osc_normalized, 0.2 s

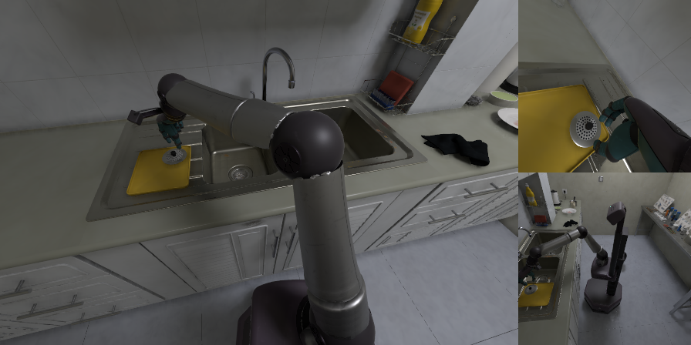R 520 460 919, 0 0 -100, 69 73 0, 33, tips 15 23 125, 24 71 125, 6 71 125, -10 40 66, -21 39 60. Base. Head 2 48. Camera 21 158 1335, 67 2 -74, 4 -100 0

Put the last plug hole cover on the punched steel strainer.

[-0.004, 0.098, -0.102, 0.000, 0.000, 0.000, 0.31, 0.000, 0.000, 0.000, 0.000, 0.000, 0.000, 0.000, 0.000, 0.000, 0.000, 0.000, 0.000, 0.000, 0.000, 0.000, 0.000, 0.000, 0.000, 0.000, 0.000]
